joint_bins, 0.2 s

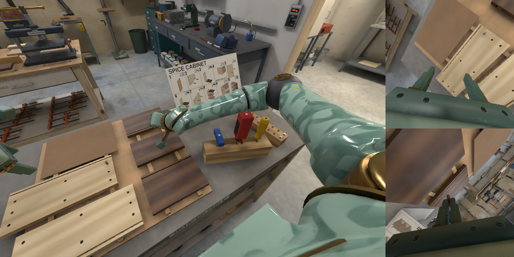R joints 85 40 -103 106 38 -60 -41, 595 -136 976, 76 20 -61, 21 82 53, 6. L joints 89 50 -80 104 100 -100 18, 549 251 1063, 38 0 -93, -85 -41 -34, 70. Torso joints 365. Base. Head -30 45. Camera 127 -41 1404, 61 -35 -71, -50 -87 0

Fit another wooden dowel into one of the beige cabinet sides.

129 110 116 142 116 97 124 1 129 128 128 128 129 128 128 162 127 128 128 128 128 128
